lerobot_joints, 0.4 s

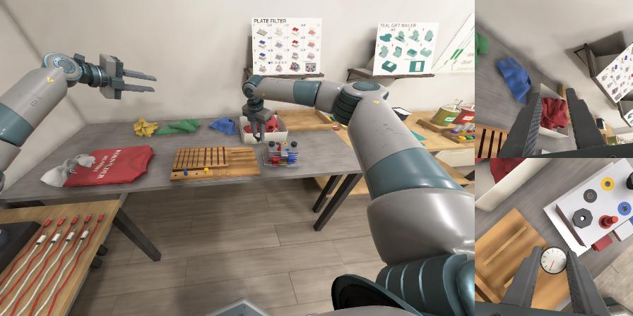R joints 99 37 -101 77 -97 89 103, 745 -342 173, 12 -23 -97, -89 -46 0, 34. L joints 87 28 -60 61 -79 48 -136, 906 92 416, 57 -74 -35, -3 -45 89, 34. Torso joints 681. Base. Head -18 41. Camera 138 -27 615, 72 -24 -66, -31 -95 0
{"right_j1.pos": 98.6, "right_j2.pos": 37.0, "right_j3.pos": -100.6, "right_j4.pos": 77.3, "right_j5.pos": -96.7, "right_j6.pos": 89.2, "right_j7.pos": 102.5, "right_grip.pos": 27, "left_j1.pos": 86.7, "left_j2.pos": 27.5, "left_j3.pos": -60.5, "left_j4.pos": 61.5, "left_j5.pos": -78.5, "left_j6.pos": 48.4, "left_j7.pos": -135.6, "left_grip.pos": 27, "t1.pos": 681.4, "forward.pos": 0.0, "left.pos": 0.0, "turn_left.pos": 0.0, "pan.pos": -18.3, "tilt.pos": 40.8}

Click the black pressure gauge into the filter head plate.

{"right_j1.pos": 97.4, "right_j2.pos": 43.9, "right_j3.pos": -100.7, "right_j4.pos": 71.0, "right_j5.pos": -98.6, "right_j6.pos": 86.7, "right_j7.pos": 91.9, "right_grip.pos": 20, "left_j1.pos": 86.7, "left_j2.pos": 27.5, "left_j3.pos": -60.4, "left_j4.pos": 61.4, "left_j5.pos": -78.5, "left_j6.pos": 48.4, "left_j7.pos": -135.7, "left_grip.pos": 27, "t1.pos": 681.3, "forward.pos": -0.1, "left.pos": 0.0, "turn_left.pos": 0.0, "pan.pos": -18.3, "tilt.pos": 40.8}
